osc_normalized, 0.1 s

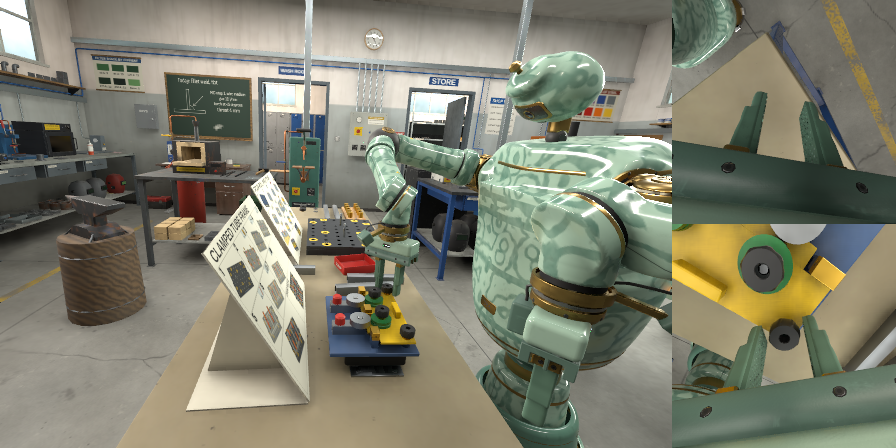R 401 -10 937, 0 1 -100, 71 -70 -1, 36. L 321 360 986, 0 1 -100, 74 68 0, 33. Base. Camera 590 623 1264, -9 -96 -27, -100 8 5

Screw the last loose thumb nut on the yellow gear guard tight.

[0.000, 0.001, -0.005, 0.000, 0.000, -0.334, 1.00, 0.000, 0.000, 0.000, 0.000, 0.000, 0.000, 0.41, 0.000, 0.000, 0.000]
